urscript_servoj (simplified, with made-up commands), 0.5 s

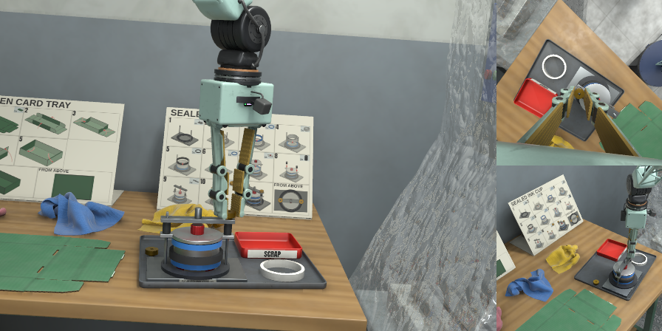R joints 43 45 89 0 46 -77, 659 -592 144, 0 0 -100, -56 83 0, 25. Torso joints 143. Camera -554 -596 451, 98 -2 -18, -1 -100 7
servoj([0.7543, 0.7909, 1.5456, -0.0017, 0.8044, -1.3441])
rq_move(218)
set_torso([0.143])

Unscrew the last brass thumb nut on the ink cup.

servoj([0.7539, 0.7920, 1.5430, -0.0009, 0.8061, -2.1531])
rq_move(232)
